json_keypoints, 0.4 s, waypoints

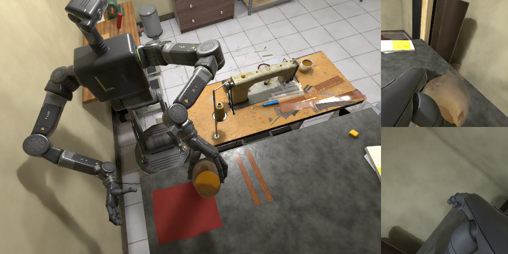R 625 -63 165, 59 81 7, 81 -59 3, 96, tips 15 -22 117, 21 115 118, 4 116 120, -13 117 116, -28 114 96. L 663 282 367, 70 -28 -66, -37 -93 0, 89, tips 14 5 125, 21 -99 126, 4 -100 126, -13 -98 122, -27 -96 107. Camera 862 275 1039, -51 1 -86, 25 96 -14
{"right": {"points": [555.0, -160.3, 157.0, 578.5, -29.3, 163.3, 672.2, -97.7, 167.1], "thumb": [15.1, -21.8, 117.4], "index": [20.9, 115.1, 118.4], "middle": [4.0, 116.0, 119.6], "ring": [-12.5, 116.5, 116.2], "little": [-28.1, 113.5, 95.6]}, "left": {"points": [579.1, 315.4, 445.6, 643.1, 231.2, 366.9, 683.3, 332.8, 366.7], "thumb": [14.5, 4.8, 124.6], "index": [21.2, -99.2, 125.8], "middle": [4.1, -99.9, 125.8], "ring": [-12.7, -98.0, 122.3], "little": [-27.2, -95.5, 106.8]}}

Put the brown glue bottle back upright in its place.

{"right": {"points": [554.7, -160.1, 156.9, 578.4, -29.1, 163.2, 672.0, -97.5, 167.0], "thumb": [15.1, -21.9, 117.1], "index": [21.0, 115.3, 117.9], "middle": [4.0, 116.4, 119.6], "little": [-28.5, 114.0, 95.2]}, "left": {"points": [555.4, 444.6, 448.7, 636.6, 382.6, 370.1, 653.1, 475.1, 370.4], "thumb": [16.6, -39.6, 123.5], "index": [20.5, -76.9, 128.8], "middle": [4.0, -84.5, 125.2], "ring": [-11.7, -94.1, 123.1], "little": [-27.5, -97.1, 106.5]}}
